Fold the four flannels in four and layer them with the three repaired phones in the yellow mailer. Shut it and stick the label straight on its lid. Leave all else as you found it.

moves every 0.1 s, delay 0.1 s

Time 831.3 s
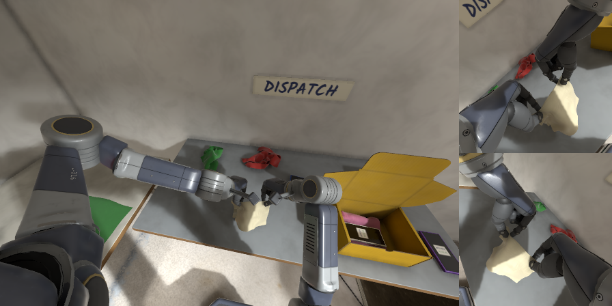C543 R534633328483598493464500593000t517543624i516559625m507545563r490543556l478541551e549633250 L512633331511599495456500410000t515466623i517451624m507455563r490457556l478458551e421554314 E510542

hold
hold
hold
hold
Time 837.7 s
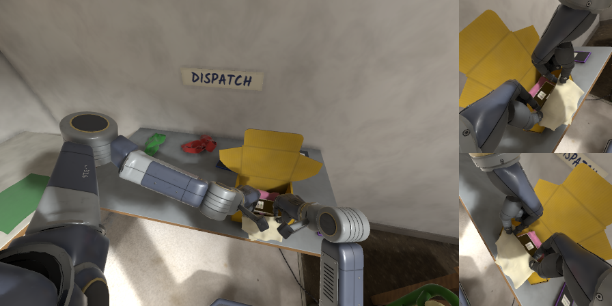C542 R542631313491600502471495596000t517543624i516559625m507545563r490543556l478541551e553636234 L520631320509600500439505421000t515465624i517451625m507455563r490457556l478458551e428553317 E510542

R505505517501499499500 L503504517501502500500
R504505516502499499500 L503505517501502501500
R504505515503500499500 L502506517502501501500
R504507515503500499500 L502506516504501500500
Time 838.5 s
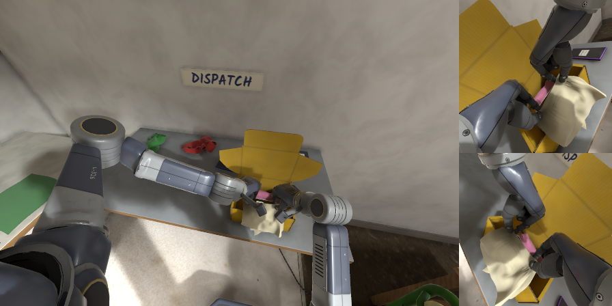C542 R545638329495599510469489594000t517544624i516559625m507545563r490543556l478541551e552636239 L523638335508599507437511423000t515465624i517451625m507455563r490457556l478458551e430557318 E510542

R504511514505500498500 L503511514505501500500
R503510514505499498500 L502510515506501500500
R503511513506499498500 L501511514506500500500
R503511513507500498500 L502511513507500499500
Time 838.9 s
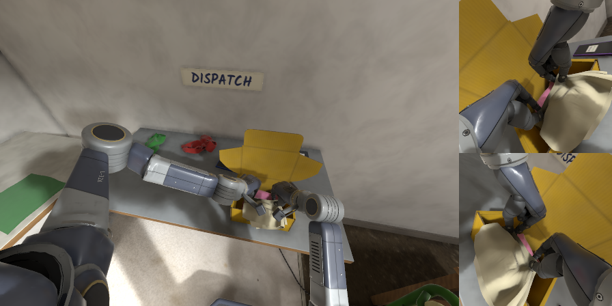C543 R546643336497598517468483593000t517544624i516559625m507545563r490543556l478541551e552636238 L524642342508599515436517425000t515465624i517451625m507455563r490457556l478458551e431563319 E510542

R504512512507500498500 L502511513507501499500
R503512512507499497500 L502512513507501500500
R503512512507499497500 L502512513508501500500
R503513512508499497500 L502512512509501500500e504517499
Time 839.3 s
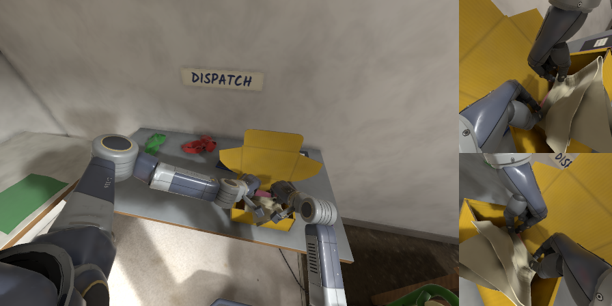C543 R547647342500597526466476591000t517544624i516559625m507545563r490543556l478541551e553636236 L525647348509597523435524427000t515465624i517451625m507455563r490457556l478458551e432569318 E510542

R503513511508499497500 L501512511509501500500
R503512510507500497500 L501512511508501500500t501488497
R502510509506500498500 L501510510506500500500
R502509507505500499500 L501509508505500500500i502511496
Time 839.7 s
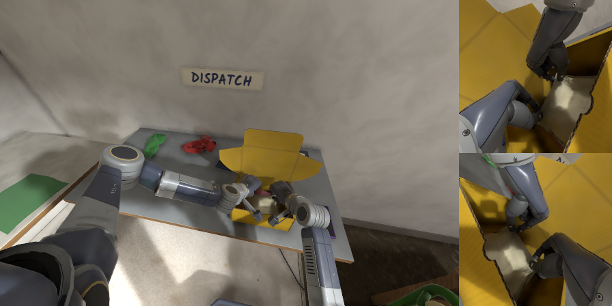C543 R548652347503593535465468588000t517544624i516559625m507545563r490543556l478541551e553636234 L526652353510593534435532431000t515465624i517451625m507455563r490457556l478458551e433576318 E510542

R502507505504500499500 L500507506504500499500i502512495
R502505503503500499500 L500505504503500499500
R501503501 Lt500488496
hold
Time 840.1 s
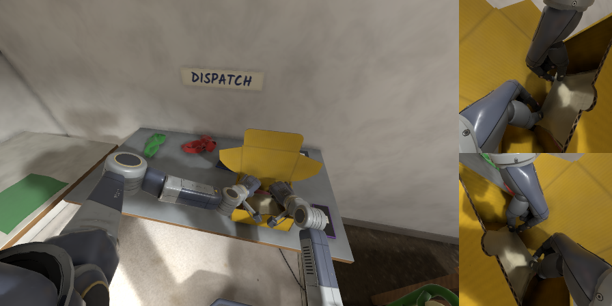C543 R549655350504592540464464586000t517544624i516559625m507545563r490543556l478541551e554636233 L527655356511592539435536433000t516464625i518451625m507455563r490457556l478458551e433581316 E510542

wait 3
Rt499506498i501491497m500500501 Lt500490497i501510496m500500501r500500501
Rt499496500i501498499m500498503r500500503l500499501 L499500500t500498499i500499500m500501505r500501504l500501501
R501500500t498486501i499506500m499499506r500498505l501498506 L500501501t500507500i498486501m500501509r500502509l500501504
Rt498483501i499509500m499499510r500497508l501498505 Lt500510500i498482500m499499508r500501506l501502505
R499500500t499485500 L500500500t500511500i498483499m499500506r500501503
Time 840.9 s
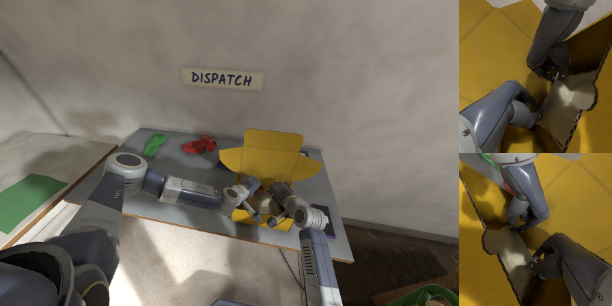C543 R549656350505591540464464586000t516540624i516559625m507543566r490543559l478540553e553636233 L526655356510592539435536433000t515464624i517448626m507456567r490459560l478459552e433582316 E510542

R499501500t500492500r500499505l500500502 L500500500501500500500t500506500i499491499m500501503r500500502l500501502
R499501501t500497500r500500502l500500502 L500500501i500497500m500501502l500500502
Rr500500502 Ll500500502
R500500500m500500501l500500502 L501501500m500500501r500500502
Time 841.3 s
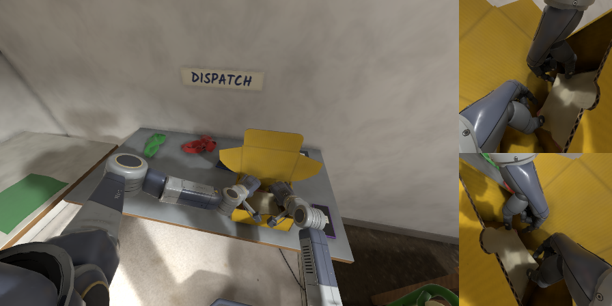C543 R549656351505591540464464586015t515526624i515568625m506543574r490540565l478539557e553636233 L526655357510591540435536433015t515474624i515432625m506457573r490459564l478460556e433582316 E510542

R500500500 Ll500500502
Rl501500501 Lr500501501
hold
Ll501501501
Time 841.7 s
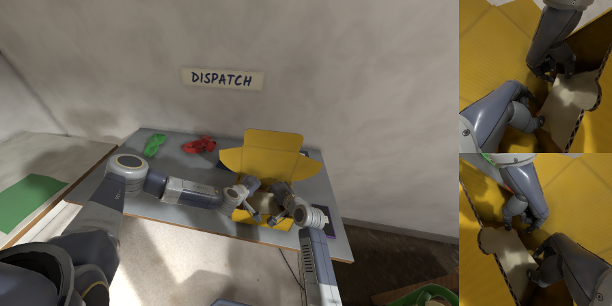C543 R549656351505591540464464586015t515525625i515568625m506543574r490540566l479539559e553636234 L527656357510591540435536433015t515475624i516431625m506457574r490460566l479461560e434582316 E510542

hold
hold
hold
L499499500
R499500499
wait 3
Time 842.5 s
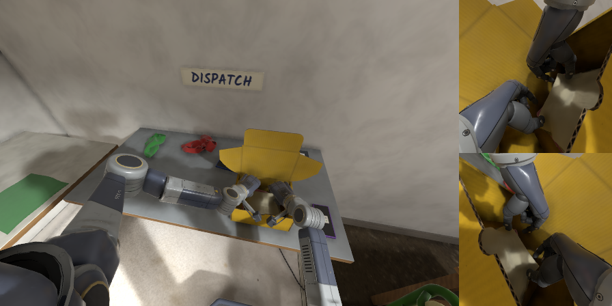C543 R549657351505592540464464586015t515525625i515568625m506543574r490540566l479539559e553636234 L527656357510591540435536433015t515475624i516431625m506457574r490460566l479461560e434582316 E510542

hold
R500494498 L499496498499500500500
R500489497499500500500 L499491497498500500500
R500483496497500501500 L499485497498500501500e501482505
R499479495496500501500 L499482496497500501500e502477506
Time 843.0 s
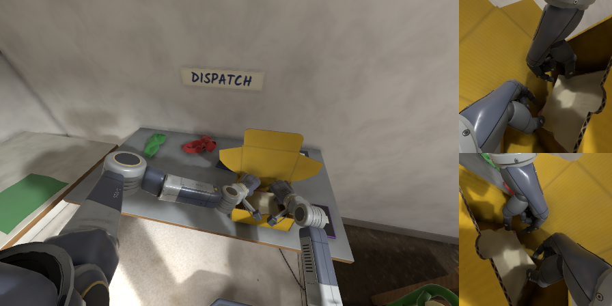C543 R549654350504592539464465587015t515525625i515568625m506543574r490540566l479539559e553636234 L526653357510592538435535433015t515475624i516431625m506457574r490460566l479461560e433581316 E510542

R499475494495500501500 L500479494496500501500
R498472492495500501500 L499476493495500501500
R499469488494500501500 L498474491495500501500
R500468484493500501500 L497473490495500501500e498467502
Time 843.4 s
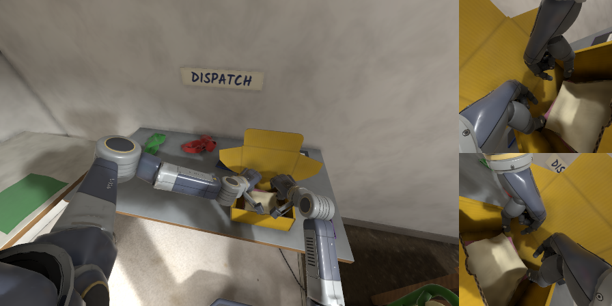C543 R548642347503595532464471589015t515525625i515568625m506543574r490540566l479539559e552636239 L526643354509594532434530431015t515475624i516431625m506457574r490460566l479461560e433570318 E510542

R502469483493500502500 L495473488494500501500
R504472483493500502500 L493474487493500502500
R506478484493497501500 L492476487493500502500
R509484486494494500500 L491479487494500501500
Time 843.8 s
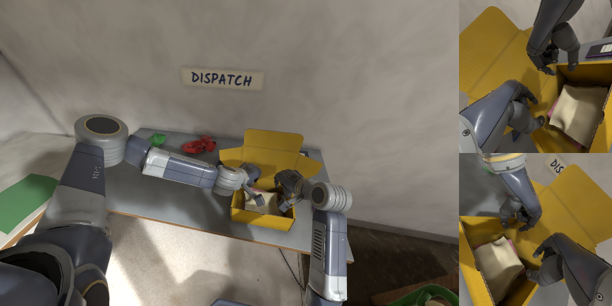C543 R550629339500598521464481591015t515525625i515568625m506543574r490540566l479539559e551634248 L523631348507597522434521428015t515475624i516431625m506457574r490460566l479461560e430552318 E510542

R514489488494491500500 L488484488496498500500e491479494
R519491488495489500500 L485488490497497499500
R524492487496489501500 L480491492498496499500
R527493487496488501500 L476493492498495499500
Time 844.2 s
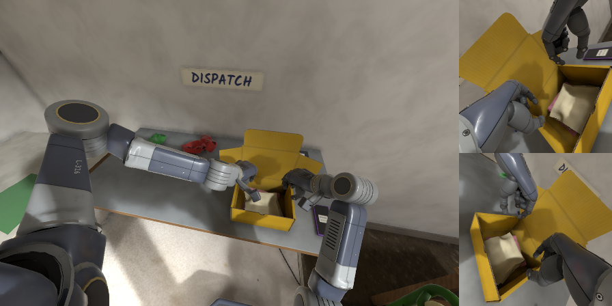C543 R558625333497599514450487586015t515525625i515568625m506543574r490540566l479539559e554631256 L516626344507598517437518424015t515475624i516431625m506457574r490460566l479461560e424546314 E510542

R529495488495488500500 L472493492499495498500e476493487
R530496490495489500500 L470494493499495498500
R529497492496489500500 L470494493498495498500
R527499494497488499500e527492511 L472494492498495498500e472501482
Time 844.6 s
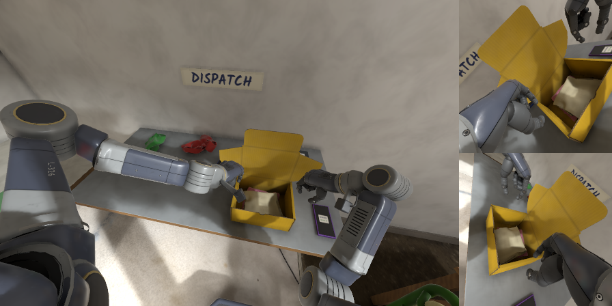C543 R571623329495600506436492576015t515525625i515568625m506543574r490540566l479539559e560627265 L504623341509598516444518419015t515475624i516431625m506457574r490460566l479461560e413543308 E510542

R526502495498488498500e540495500 L473495490500495499500e471510481
R526504494498488498500e543495493 L475495489501495499500e473511481
R525507494498489498500e537494492 L477495488502495499500e477507482
R524508496498489498500e531493494 L478495487503495499500e481505482
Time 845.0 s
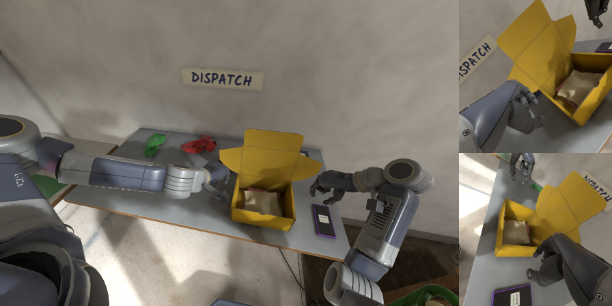C543 R582625327498600502423497563015t515525625i515568625m506543574r490540566l479539559e577625264 L492621336510598517451520415015t515475624i516431625m506457574r490460566l479461560e400547299 E510542

R522509497499490499500e525493496 L480497488502495499500e483504483
R519508497499492499500e519493497 L483498490502495499500e486504485
R514506498499494499500e513494498 L488498492502497499500
R510504499500496499500e509496500 L492498493501498499500
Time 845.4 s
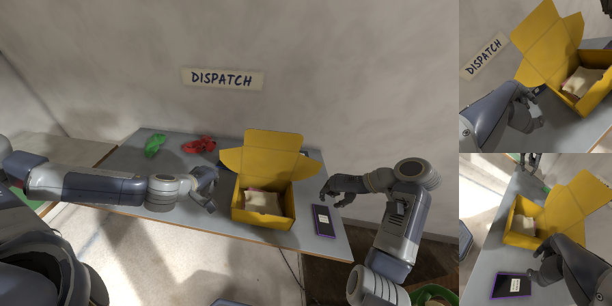C543 R591629326499600500415499553015t515525625i515568625m506543574r490540566l479539559e586622262 L485619332510597522457524413015t515475624i516431625m506457574r490460566l479461560e394549292 E510542

R505502499500498499500 L495499496
hold
hold
hold
hold
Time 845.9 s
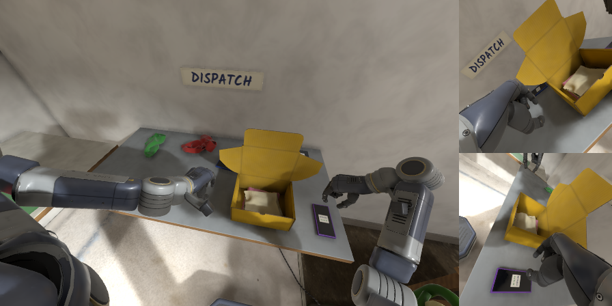C543 R592629326500600500414500551015t515525625i515568625m506543574r490540566l479539559e587621262 L484619332511597522458524413015t515475624i516431625m506457574r490460566l479461560e393549291 E510542

R500500499
Rt500496501i500505501m500500504
Rt500485502i501518502m499505522r500498512l501498505
Rt500472501i503528501m498527543r498509538l500500526
Rt500468498i503530498m497552545r495543554l497523546
Rt500476496i504520497m498553528r496566542l492558540
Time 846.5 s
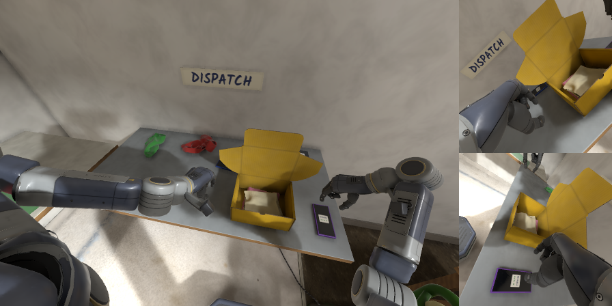C543 R592629326500600500414500551039t515512627i516585628m505547597r490538581l480536567e587621262 L484619332511597522458524413015t515475624i516431625m506457574r490460566l479461560e393549291 E510542

Ri504511497m500534510r498551519l492558520
Ri503504499m501519500r502525501l496541499
Rr502512498l499518493
hold
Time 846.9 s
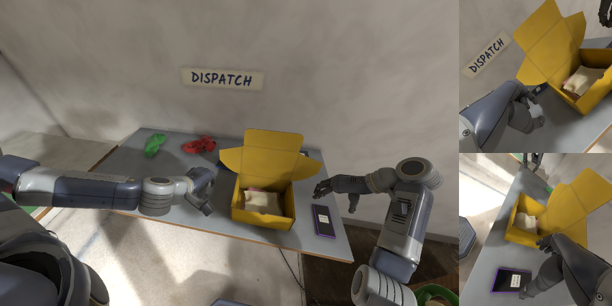C543 R592629326500600500414500551096t515488623i521604625m504600626r486598623l472595607e587621262 L484619332511597522458524413015t515475624i516431625m506457574r490460566l479461560e393549291 E510542

Rl500504498
Rt500504501i500498500m500498500r500500499l500498501
R501501500500499500500t500510501i500490501m500495500r500490500l500496502
R503504500500497500500t500509501i500492501m500495500l500497502e505498498
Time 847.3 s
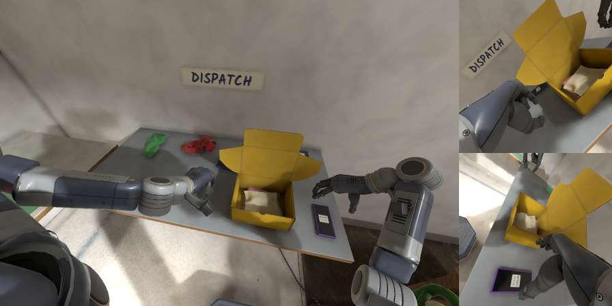C543 R592629326500600500414500551096t515490623i521604625m504605625r488606622l472601604e587621262 L484619332511597522458524413015t515475624i516431625m506457574r490460566l479461560e393549291 E510542

R505509501500495500500i500494501m500495500r500495500l500498501e509497496
R507513501500493500500i500498500m500495500r500498500e511496495
R507515501501492500500m500495500e512495495
R508516501501492500500e510495497
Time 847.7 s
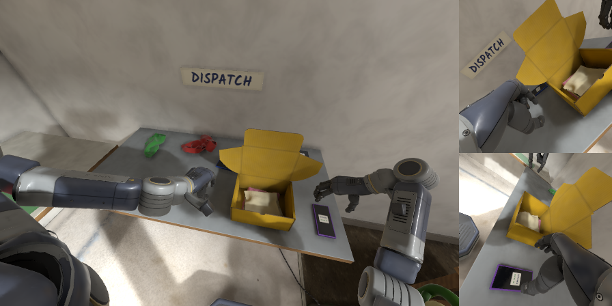C543 R595634327500600500410500544084t515498624i521596626m504598625r488598622l472596606e591620260 L484619332511597522458524413015t515475624i516431625m506457574r490460566l479461560e393549291 E510542

R507517501500492500500r500499500e507496500
R506518501500492500500l500501500
R506518501500493500500
R505519500500493500500
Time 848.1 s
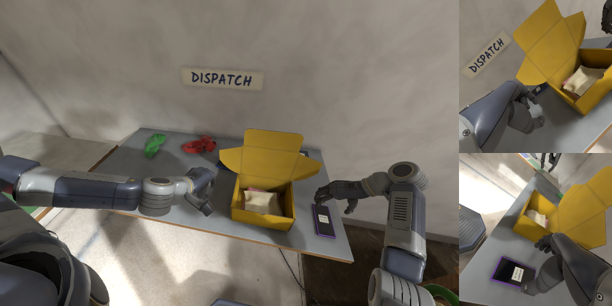C543 R597641328500600500406500534083t515497624i521595625m504596625r488597622l473596606e593619260 L484619332511597522458524413015t515475624i516431625m506457574r490460566l479461560e393549291 E510542

R504520500500494500500
R504520500501495500500
R503520500501496500500
R502521500500496500500
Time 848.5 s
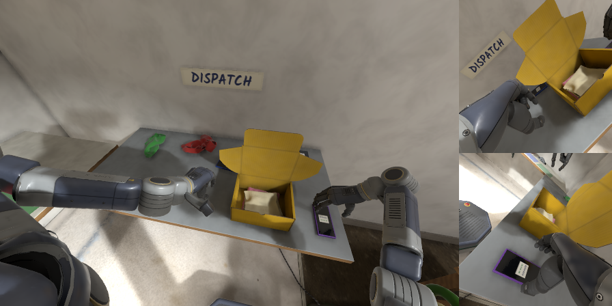C543 R599650329499600500403499525083t515497624i521595625m504596625r488597622l472597606e594618261 L484619332511597522458524413015t515475624i516431625m506457574r490460566l479461560e393549291 E510542

R501521500500497499500
R500519500
R499516499500499500500
R499511499
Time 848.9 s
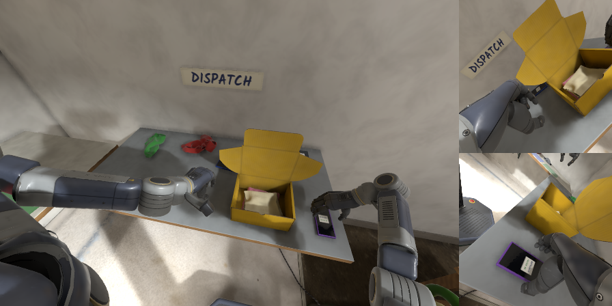C543 R600659329500600500402500521083t515497624i521595625m504596625r488597622l472597606e593618261 L484619332511597522458524413015t515475624i516431625m506457574r490460566l479461560e393549291 E510542

R500506499
hold
hold
R500501499
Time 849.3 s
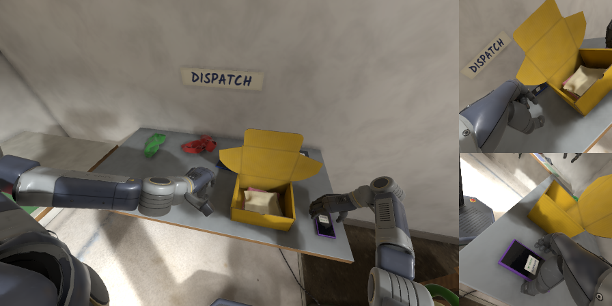C543 R600663329500600500402500520083t515497624i521595625m504596625r488597622l472597606e593618261 L484619332511597522458524413015t515475624i516431625m506457574r490460566l479461560e393549291 E510542

R499503499
R499504499
R499505499
R499505499
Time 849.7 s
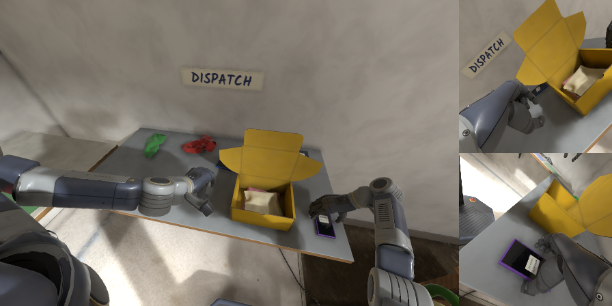C543 R600665329500600500402500520083t515497624i521595625m504596625r488597622l472597606e593619260 L484619332511597522458524413015t515475624i516431625m506457574r490460566l479461560e393549291 E510542

R500504499
R500502499
hold
hold
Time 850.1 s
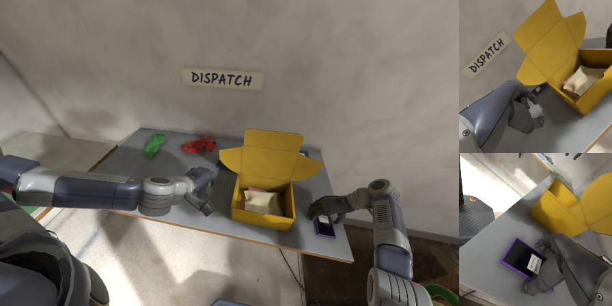C543 R600666329500600500402500520083t515497624i521595625m504596625r488597622l472597606e593619261 L484619332511597522458524413015t515475624i516431625m506457574r490460566l479461560e393549291 E510542

Rt500507500i500495500m500495500r500496500l500498501
hold
Rt500507500i500495500m500495500r500496500l500498501
Rt500507500i500495500m500495500r500496500l500496501
Rt500506500i500495500m500495500r500496500l500496502
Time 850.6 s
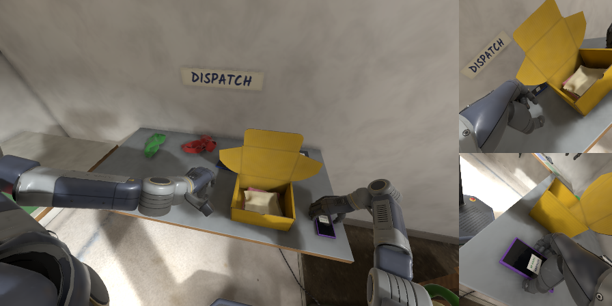C543 R600666329500600500402500520071t515504624i521590625m504591625r488592622l472595607e592619260 L484619332511597522458524413015t515475624i516431625m506457574r490460566l479461560e393549291 E510542

Rt500506500i500495500m500495500r500496500
Rt500500501i500499500m500495500r500495500l500491501
Rt500506500i500497500m500499500r500493500l500493501
Rt501516499i500492500m500497500
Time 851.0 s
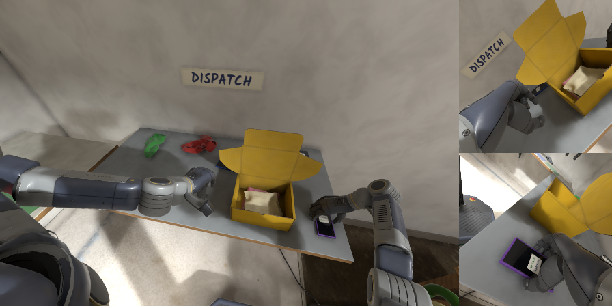C543 R600666329500600500402500520066t515506624i521587625m504587625r488586622l472585609e593619260 L484619332511597522458524413015t515475624i516431625m506457574r490460566l479461560e393549291 E510542

Rt502527497i500487500m500495500r500498500
Rt501529496i500486499m500494499r500497500
Ri500485499m500492499l500498500
Ri500484499
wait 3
R500497499
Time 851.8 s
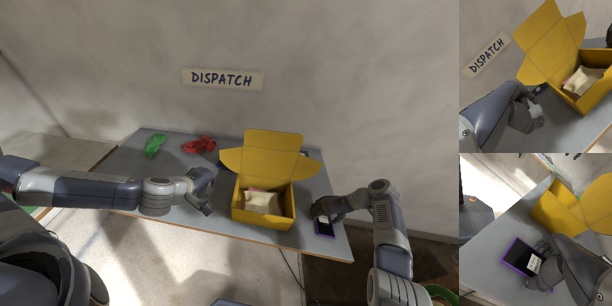C543 R600666329500600500402500520062t516509624i521587625m504587625r488587622l472583609e592619260 L484619332511597522458524413015t515475624i516431625m506457574r490460566l479461560e393549291 E510542

R500494499
R500491499
R500490499
R499490499
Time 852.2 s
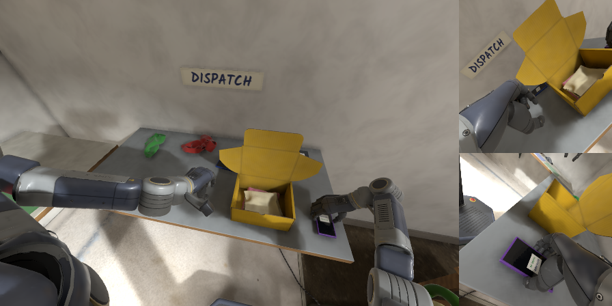C543 R600663329500600500402500520062t516509624i521587625m504587625r488587622l472583609e593619260 L484619332511597522458524413015t515475624i516431625m506457574r490460566l479461560e393549291 E510542

R499490499
R500491500
R500493500
R499495499
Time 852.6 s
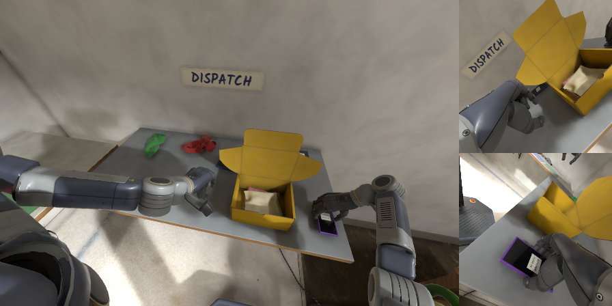C543 R600660329500600500402500520062t516509624i521587625m504587625r488587622l472583609e593618261 L484619332511597522458524413015t515475624i516431625m506457574r490460566l479461560e393549291 E510542

hold
R500499499
Rt499528496
R500498499
R499494498500502500500
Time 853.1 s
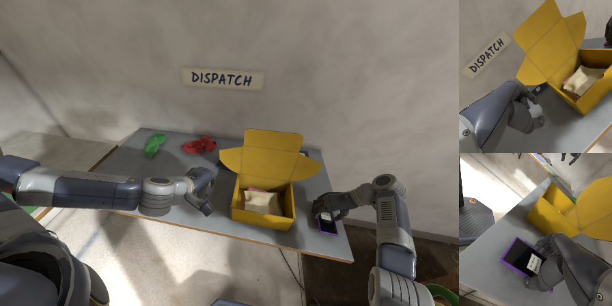C543 R600660329500600500402500520062t515509624i521587625m504587625r488587622l472583609e593618261 L484619332511597522458524413015t515475624i516431625m506457574r490460566l479461560e393549291 E510542

R499490498500504500500
R498486498500505500500
R497482497500506500500
R496479497500508500500
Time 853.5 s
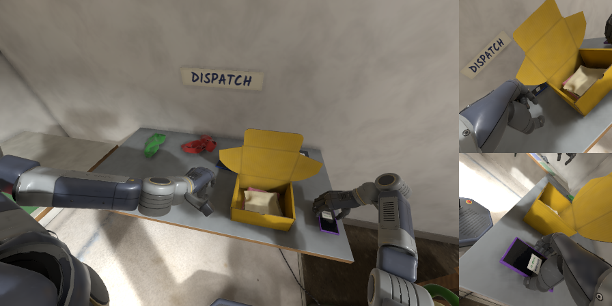C543 R599655328500600500403500526062t514509624i521586625m504587625r488587622l472583609e592619259 L484619332511597522458524413015t515475624i516431625m506457574r490460566l479461560e393549291 E510542

R495477497500509500500
R494477497500510500500
R492478497500511500500
R491481498500512500500
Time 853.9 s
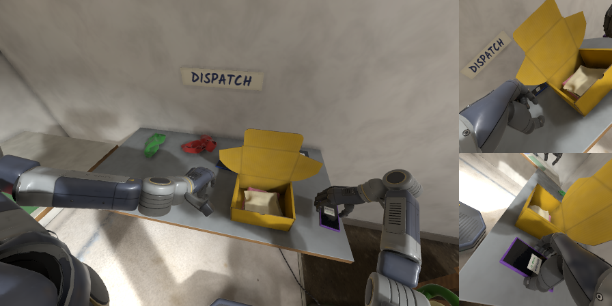C543 R598647328500600500407500538062t514509624i521586625m504587625r488587622l472583609e591621258 L484619332511597522458524413015t515475624i516431625m506457574r490460566l479461560e393549291 E510542

R490484499500512500500
R487486499500512500500t502528496i499485499
R485486500500512500500
R483487501500512501500
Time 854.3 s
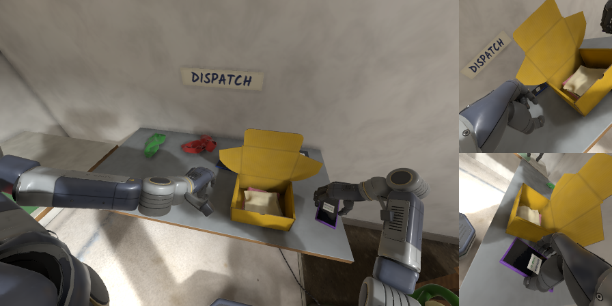C543 R593640327500600500416500554062t514509624i521586625m504587625r488587622l472583609e588624256 L484619332511597522458524413015t515475624i516431625m506457574r490460566l479461560e393549291 E510542

R482489501500513500500
R480490501500513500500
R479491501501512500500
R479493502501512500500
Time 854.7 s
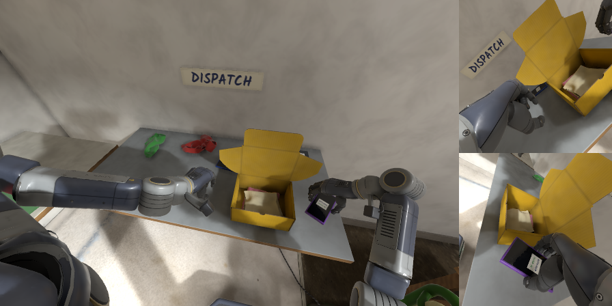C543 R584634328500600500430500571062t515509624i520587625m504587625r487587622l472583609e582627254 L484619332511597522458524413015t515475624i516431625m506457574r490460566l479461560e393549291 E510542

R479495502500512500500
R480497503500512500500
R481498503500512500500
R480499504500512500500
